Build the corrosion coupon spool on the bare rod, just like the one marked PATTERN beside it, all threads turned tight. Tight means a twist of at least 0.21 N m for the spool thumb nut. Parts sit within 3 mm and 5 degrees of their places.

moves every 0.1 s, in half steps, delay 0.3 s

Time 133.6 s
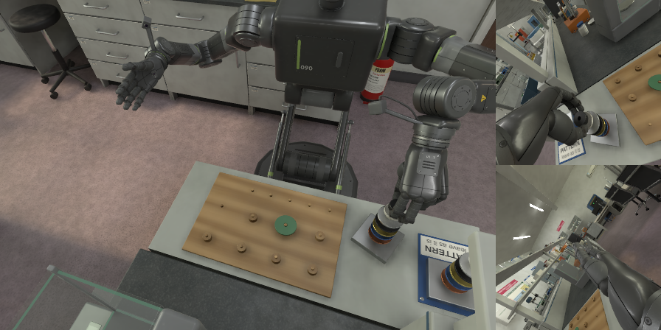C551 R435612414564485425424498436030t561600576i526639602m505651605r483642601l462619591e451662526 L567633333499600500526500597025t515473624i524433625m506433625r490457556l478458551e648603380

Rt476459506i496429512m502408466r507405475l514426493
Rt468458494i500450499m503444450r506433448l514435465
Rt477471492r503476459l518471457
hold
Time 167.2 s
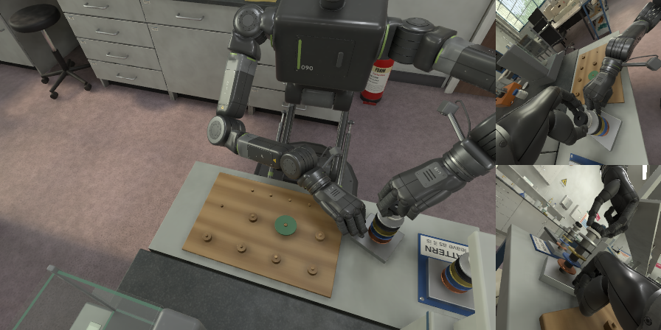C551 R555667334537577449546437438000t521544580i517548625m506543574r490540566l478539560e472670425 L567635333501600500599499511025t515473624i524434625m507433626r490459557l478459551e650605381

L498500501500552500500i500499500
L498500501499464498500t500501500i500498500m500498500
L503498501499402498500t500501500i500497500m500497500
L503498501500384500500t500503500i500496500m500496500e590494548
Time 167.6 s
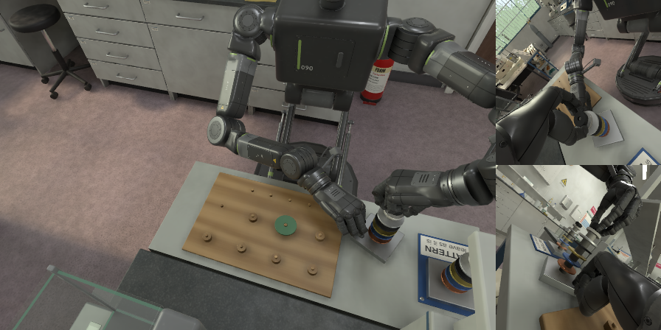C551 R555667334537577449546437438000t521544580i517548625m506543574r490540566l478539560e472670425 L567635333500600500579500439028t515476625i524433626m507433626r490459557l478459551e633607372

L498498501499386503500t500504500i500495500m500495500r500500502l501501503
L496498501498392501500r500499504
L496498501498398501500t500501500r500500504
Ri500492496 L498498501498400501500l500501505e521476520
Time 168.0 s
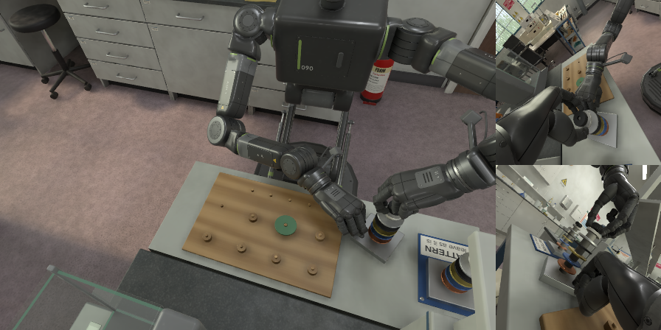C551 R555667334537577449546437438000t521544580i517548625m506543574r490540566l478539560e472670425 L567635333501600500600499499034t515478625i524430626m507429626r490459558l478459552e644606377

Ri500493496 L498498501501400502500r500500502
Ri500494497 L497498499501398502500r500500502
L496500500500394500500r500500502l501500502e463470478
Ri499495498 L496498500500390500500r500500502
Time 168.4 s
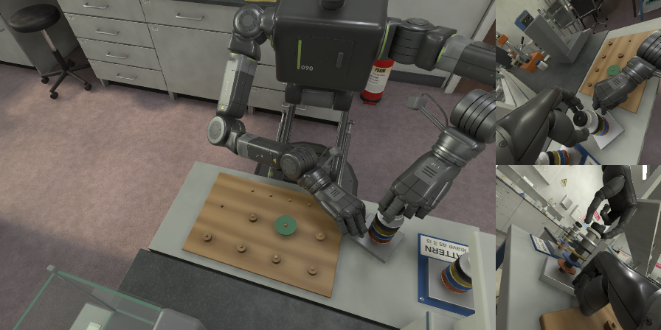C551 R555667334537577449546437438000t521544580i517547624m506543574r490540566l478539560e472670425 L567635334501600500575499566038t515480625i524427626m507426626r490459562l478461557e653603383

Ri499496498 L497498499500384500500t500497500i499504500m500503500r500500502e424462462
Ri499496498 L497500499500382500500t500495500i499506500m500506500
Ri499497498 L497500499499388498500t500495500i500506500e404456465
L498500501501424497500t500495500i500506500m500506500e434462481
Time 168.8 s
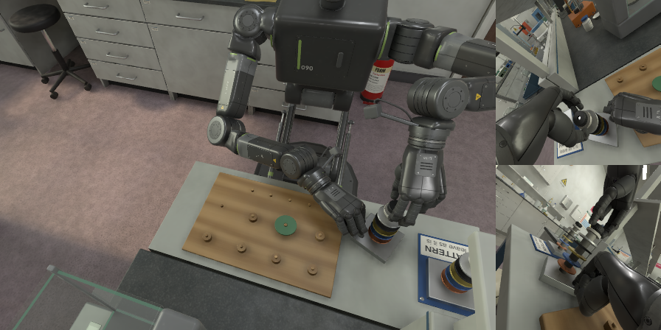C551 R555667334537577449546437438000t521544580i517548624m506543574r490540566l478539560e472670425 L567635334500600501509499600038t515480625i524427626m507426626r490459565l479461560e647597380

Ri498498499 L500498500501468497500t500495500i500501500m500501500
Ri498498499 Lt500495500
L501500502t501494499i499505499m499505498l500500499
Ri498499499 Lt501489497i499510498m499509497r500500497l500500498
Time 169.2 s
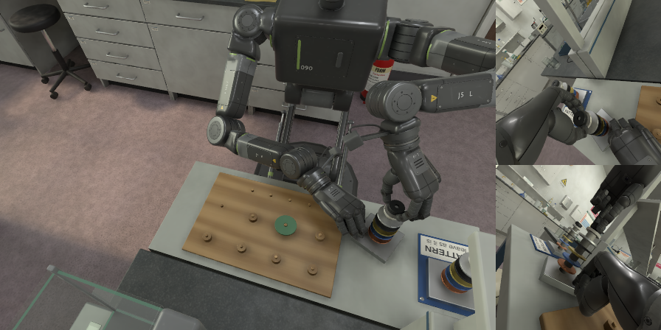C551 R555667334538577449546437438000t521544580i517548625m506543574r490540566l478539560e472670425 L566635333500600500447500585027t515474625i524433626m507431626r490459565l479461560e631589374

L500500500500522500500t501484495i499512497m499511496l501500497
R497530497 L500500500500564500500t501484495r500500497
Ri498499499 L501500502500600500500r500500497l501499497e584518533
Ri497500499 L501500502500614500500
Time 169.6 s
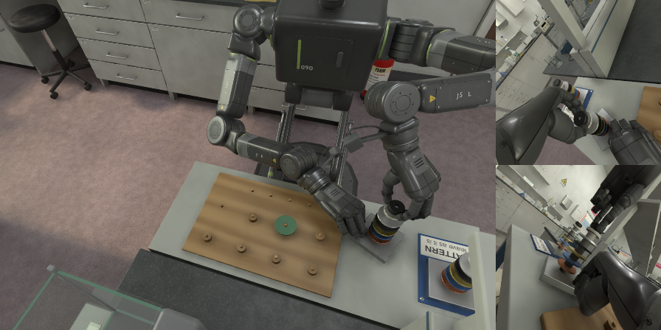C551 R555667334537578449546437438000t521544580i517549625m506543574r490540566l478539560e472670425 L566635333500600500448500585025t515473625i524434626m506432626r490459564l479461558e630589374

L500500500500614500500i498510497r500500497l500500498
L500500500500608500500t500484495r500500497l500500498
Ri497500499 L500498500501604502500e545526527
Ri497501500 L500498500501600502500r499499498l500499498
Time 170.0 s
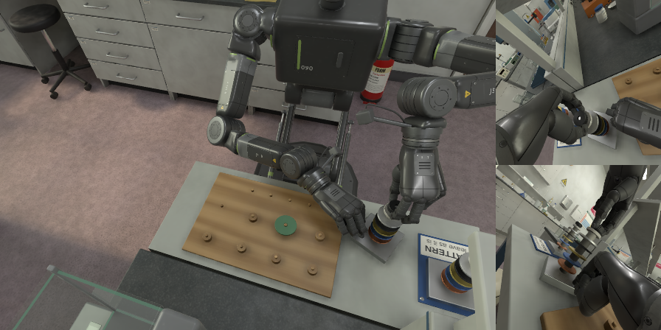C551 R555667334537577449546437438000t521544580i517549625m506543574r490540566l478539560e472670425 L567635334501600500514500599024t515472624i525434626m506433625r490459561l479460555e644593379

L499498498501598502500
L497498499500598500500
Ri498499499 L497500499500600500500m501508497r500499499l500499499e469534472
L497500499500606500500
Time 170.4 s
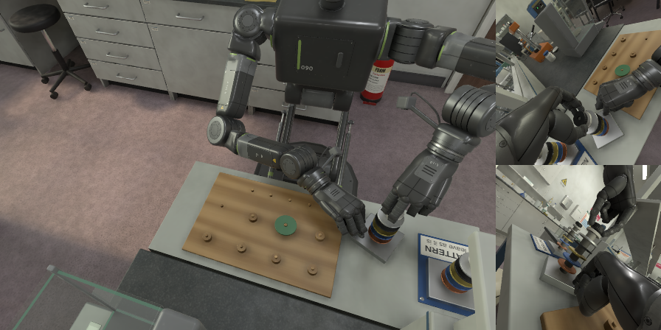C551 R555667335537578449546437438000t521544580i517550625m506543574r490540566l478539560e472670425 L567635334501600500576499565024t515472624i524434626m505433625r490459558l479460553e653599384

R497530497 L499500498501612502500
Ri497500499 L497500499500616500500t500491498i499505499m500504499
Ri497501500 L497498499500616500500t500499500i500501500m499500500
L498498501500574500500t500501500i500499500m499499500
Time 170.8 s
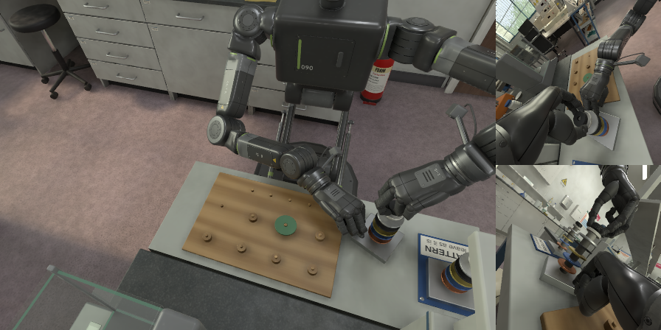C551 R555667334537577449546437438000t521544580i517549625m506543574r490540566l478539560e472670425 L567635334501600500600499497024t515473624i524435626m507433625r490458557l478459552e648605380

L498500501500488500500t499501500i500498500m500498500e513494506
Ri498499499 L502502499499418498500t498500499i500497500m500497500
R499530496 L504500499499388498500t498501499i500497500m500497500
L500500500500386500500t499504500i500494500m500496500r500501502l501502502e580490548
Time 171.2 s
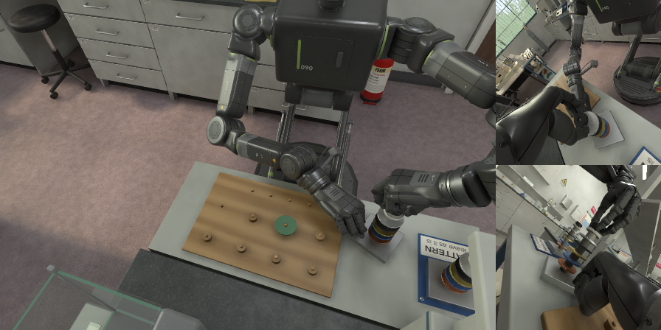C551 R555667335537577449546437438000t521544580i517551625m506543574r490540566l478539560e472670425 L566635334499600500580501440028t517476625i524434626m506432625r490458557l478459552e632607371

L498498501498390501500t500504500r500503504l500501503
L498498501498396501500r500501506l500501503
L497500499498400501500r500500504
L497500499501402502500r500500502l500500503e512474513
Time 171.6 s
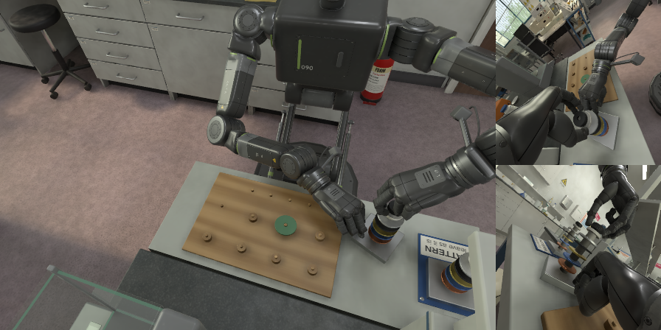C551 R555667335537577449546437438000t521544580i517550625m506543574r490540566l478539560e472670425 L567635334501600500599499512035t515478624i524428626m506428625r490459558l479460553e647606379

L497500499501400502500r500500502l500500503
L497498499500398500500r500500502
L497500499500394500500r500500502l501500502
L497500497500386500500r500500502e431462463
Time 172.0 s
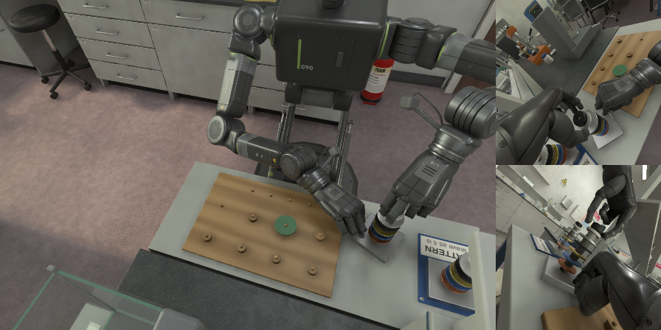C551 R555667335537577449546437438000t521544580i517550625m506543574r490540566l478539560e472670425 L567635334500600500567500574038t515480624i524426626m506427626r490460563l478460556e653601384

L497500497500384500500t500495501i500507500m500505500l501501502
L497500497502384499500t500490501e406466460
Ri498500499 L499500498502408499500t500493500i500507500m500505500e420470472
L500498500501450497500t500494500i500502500m500506500
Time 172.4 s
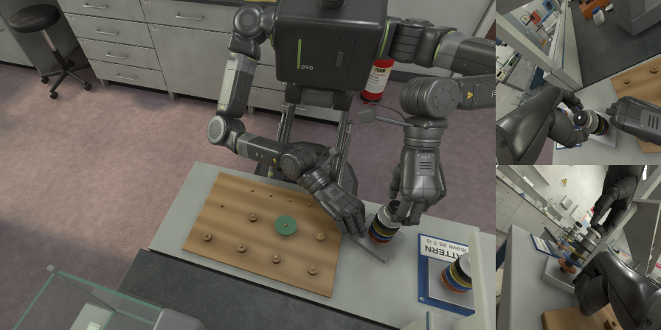C551 R555667335537577449546437438000t521544580i517551625m506543574r490540566l478539560e472670425 L567635334500600500496500600038t515480624i524427626m506427626r490460565l479460559e645595379

Lt501495499i499504499m500503499l500500499
Lt501489497i499507498m500506497r500499498l500500498
Lt502483495i498510497m500509496r500500497l501500497
L500500500500502500500t502480493i498512496m500511495r500500497
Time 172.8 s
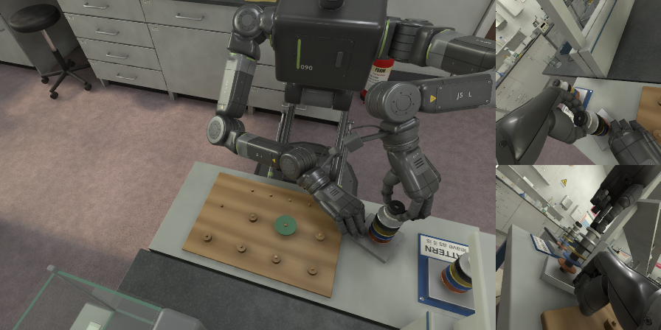C551 R555667335538577449546437438000t521544580i517551625m506543574r490540566l478539560e472670425 L566635334500600500447500585027t515473625i524432626m506431627r490460566l479461560e630589374

L500500500500512500500t502475491i498514496m500513495r500500497l501500497
L500500500500524500500t502474491r500500497
L500498500500538500500i498514496r500500497l500500498
L500498500502550499500m499513495r500500497l500500498
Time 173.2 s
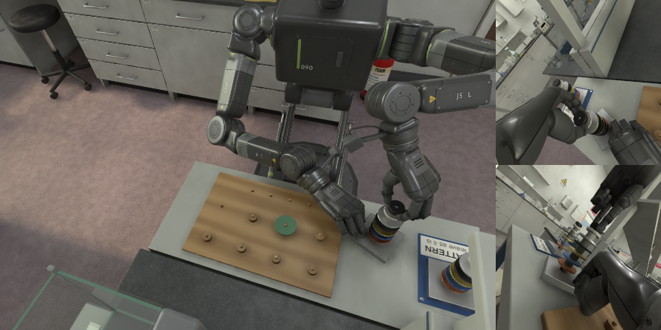C551 R555667335537577449546437438000t521544580i517551625m506543574r490540566l478539560e472670425 L566635334500600500448500585024t516472624i524433625m506432625r490460563l479461557e630589373

L500500500500562500500l500499498
L500500500500572500500r500499497l500499498e561514527
L500500500500578500500
L500500500500580500500
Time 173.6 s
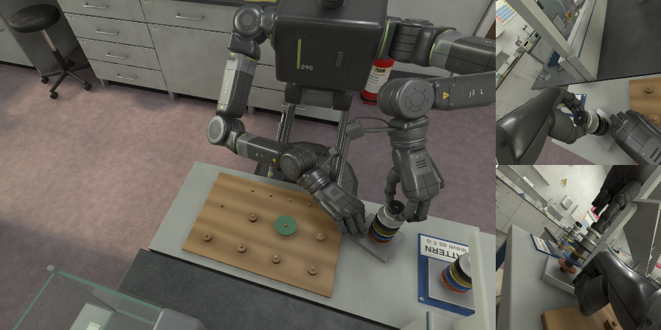C551 R555667335537577449546437438000t521544580i517551625m506543574r490540566l478539560e472670425 L567635334500600500475500597024t516471624i524433626m506432625r491460559l479461554e636591375

L500500500501580502500r499499499l500499499
L499500498501580502500
L499500498500580500500
L498500501500580500500t499475490r500498499l500499499e517514510
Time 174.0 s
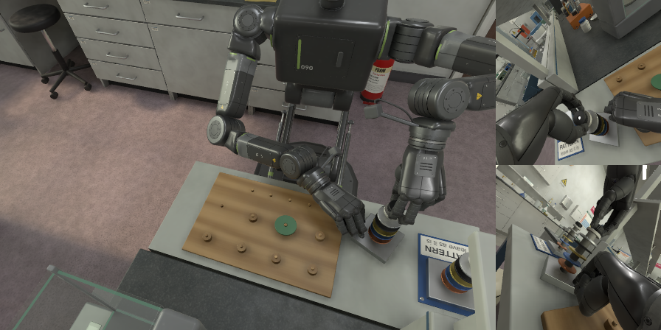C551 R555667335537577449546437438000t521544580i517551625m506543574r490540566l478539560e472670425 L567635334501600500529500596023t516471624i524433626m506433625r491459557l479460552e647595381

L498500501500580500500
L497498499500580500500
L497498499500580500500
L497498499500580500500
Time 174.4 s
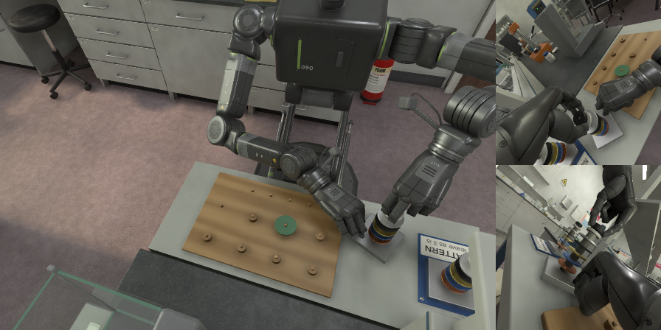C551 R555667335537577449546437438000t521544580i517551625m506543574r490540566l478539560e472670425 L567635334500600500576500565023t518471624i524434626m505433625r490457556l478459551e653600384

L498498501500580500500t497475491
L498500501500582500500e455506469
L496500501500582500500
L496498500500576500500t495475491m501511496
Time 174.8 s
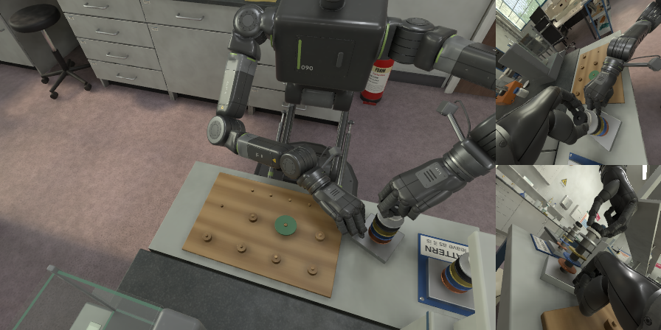C551 R555667335537577449546437438000t521544580i517551625m506543574r490540566l478539560e472670425 L567635333500600500599500516023t519471624i524434626m505434625r490457556l478458551e651604382

L496498500500552500500
L496498501499530498500
L496498501499516498500
L496498501499512498500t494474491i498512496
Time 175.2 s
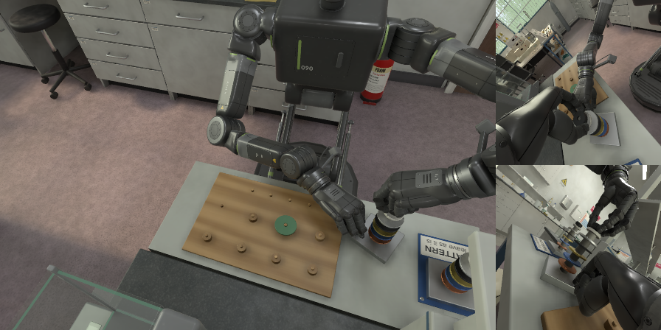C551 R555667335537577449546437438000t521544580i517551625m506543574r490540566l478539560e472670425 L567635333499600500593501463022t518472624i524435625m505434625r490457556l478458551e640605375

L498498501500512500500
L496498501500512500500
hold
hold
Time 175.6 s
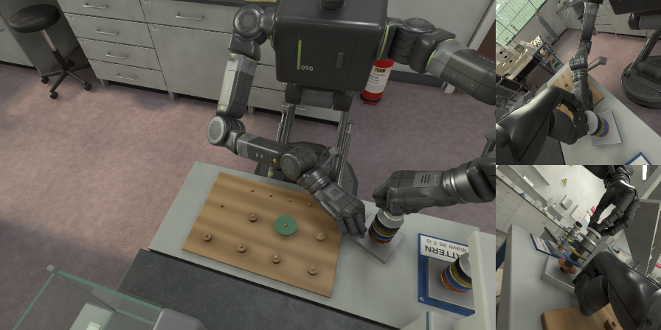C551 R555667335537577449546437438000t521544580i517551625m506543574r490540566l478539560e472670425 L567635333500600500588500452023t518472624i524435625m506434625r490457556l478458551e636605373

L497500499500500500500
hold
hold
hold
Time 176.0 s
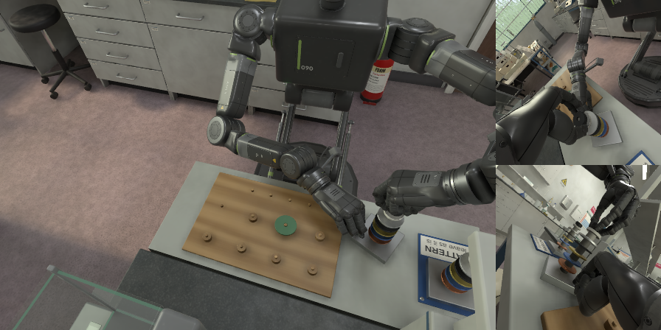C551 R555667335537577449546437438000t521544580i517551625m506543574r490540566l478539560e472670425 L567635334499600500586501449023t515473624i524436625m506434625r490457556l478458551e635606372

Lt497477492i498508497m500509496
Lt498490498i499504499m500504499
Lt500501500i500499500m500499500
Lt500501500i500499500
Lt500501500i500498500m500498500
Lt499501500i500498500m500498500
L500500500t499504500i500496500m500495500
Lt499506499i500494500m500495500r500501502l500501501
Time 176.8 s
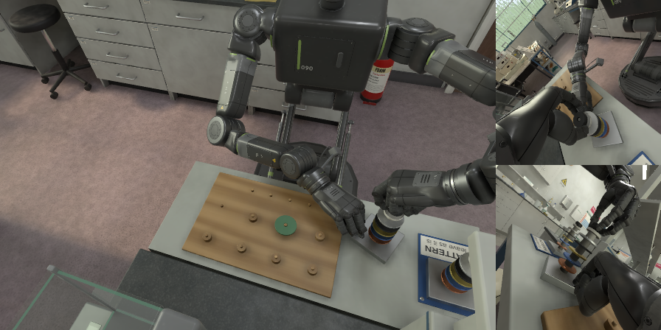C551 R555667335537577449546437438000t521544580i517551625m506543574r490540566l478539560e472670425 L567635334499600500586501449027t516475625i525434625m506432625r490457556l478458551e635606372

Lm500497500r500502506l500502505
Lt500501500i499497500r500501504l500501504
Lr500501506l501501506
Lr500501505
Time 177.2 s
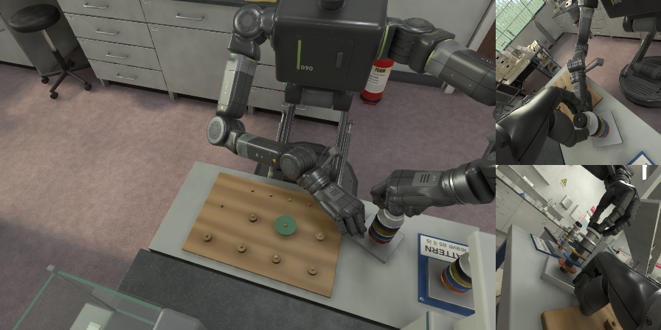C551 R555667335537577449546437438000t521544580i517551625m506543574r490540566l478539560e472670425 L567635334499600500586501449037t515480624i525429625m506427625r490458557l478459551e635606372

Lr500502503l501501504
Lr500500502
Lr500500501
Lr500500501
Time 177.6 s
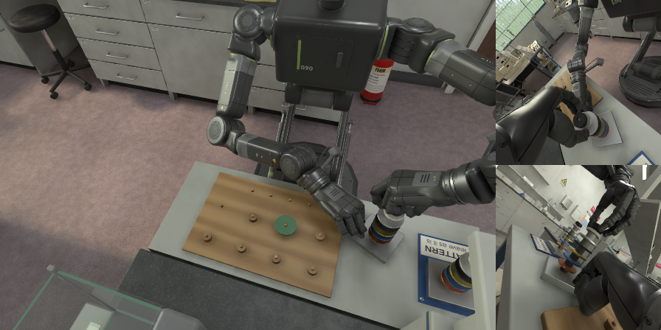C551 R555667335537577449546437438000t521544580i517551625m506543574r490540566l478539560e472670425 L567635334499600500586501449038t515480625i524427625m506427625r490459564l479461558e635606372

hold
hold
L499500496499500498500
L500502496
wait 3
Ri499499499 L497498499500462500500
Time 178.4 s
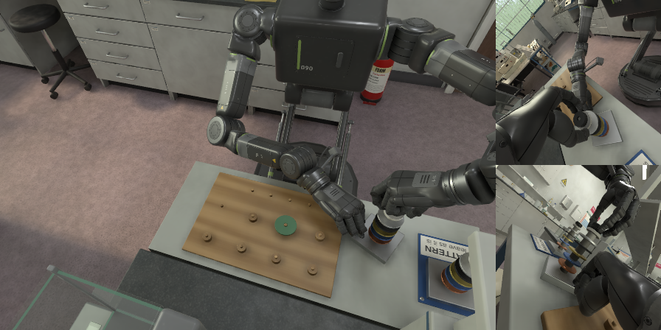C551 R555667335537577449546437438000t521544580i517551625m506543574r490540566l478539560e472670425 L567635333500600500586500449038t515480625i524427625m506427625r490460566l479461560e635605372

L497496499500424500500
L502496499500406500500e576492543
L501498502500402500500
L500498500498402501500
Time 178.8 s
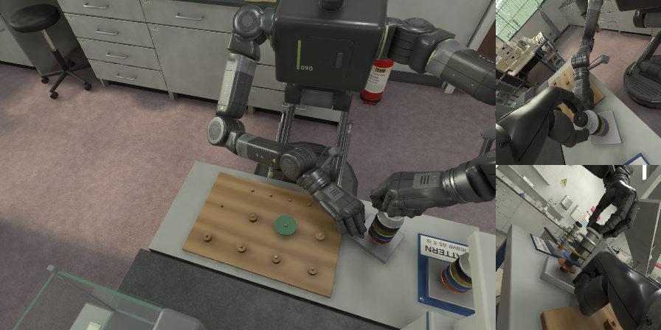C551 R555667335538577449546437438000t521544580i517551625m506543574r490540566l478539560e472670425 L567635333501600500593499464038t515480625i524427625m506427625r490460566l479461560e637606373

L498498501499404503500
L497498499501404502500e524476523
L497500499501404502500t500496500i500502500m500503500
L497500499500402500500t500491500i500508500m500508500
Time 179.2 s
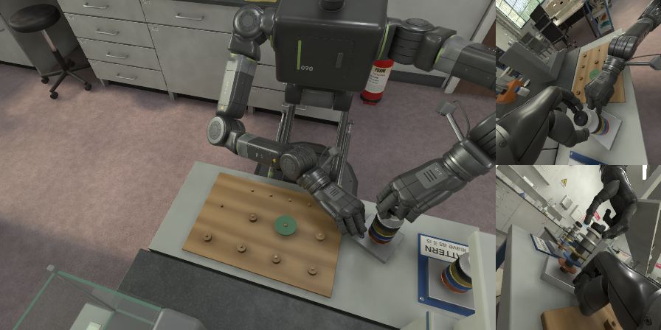C551 R555667335537577449546437438000t521544580i517551625m506543574r490540566l478539560e472670425 L567635333501600499595499532038t515480625i524427625m506427625r490460566l479461560e650604381

L497500499500408500500t500497499i500501500m500501500
L497498497500440500500t501490497i499504499m500504498r500500499l500499499
Lt502482495i499508498m500508497r500500497l500500497
L499500498500494500500t503475492i499511497m500511496l501500497
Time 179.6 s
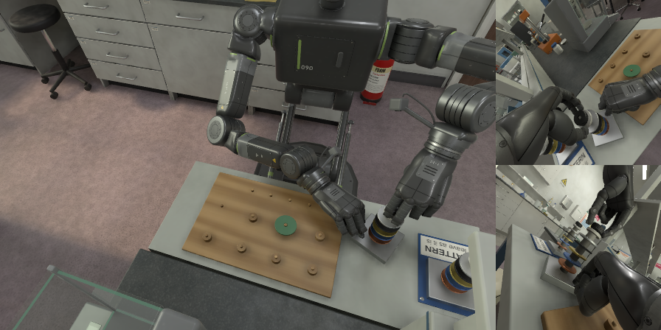C551 R555667335537577449546437438000t521544580i517551625m506543574r490540566l478539560e472670425 L567635333500600500553500585029t515475625i524431625m506431626r490460566l479461560e653599384

Lr500500497l501500497
Lt502475492i498512497m500511496r500500497l501499497
Ri499498499 Lt502476492r500500497
L499500498500508500500r500500497l500500498
